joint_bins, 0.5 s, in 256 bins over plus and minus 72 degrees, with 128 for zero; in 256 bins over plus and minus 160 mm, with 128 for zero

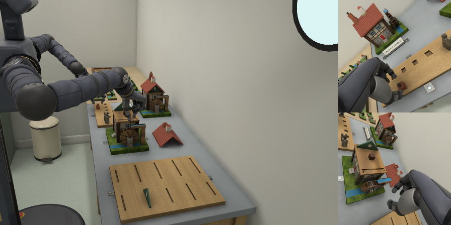R joints 119 83 -117 124 93 -51 1, 451 -284 1045, 3 2 -100, 77 64 3, 9, tips 15 29 124, 15 63 125, 6 44 75, -10 40 66, -21 39 60. L joints 91 76 -118 139 31 -58 77, 404 254 914, 0 -1 -100, -100 10 0, 19, tips 15 -23 125, 15 -70 125, 6 -43 74, -10 -40 66, -22 -39 59. Torso joints 716. Base. Camera 163 -1264 1499, 39 84 -39, 92 -39 6

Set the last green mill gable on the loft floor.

128 160 122 119 108 127 134 25 128 128 128 128 128 128 128 128 128 128 128 128 128 128 128 128 128 128 128 128 128 128 50 128 128 128 128 128 128 128 128 128 128 128 128 128 128 128 128 128 128 128
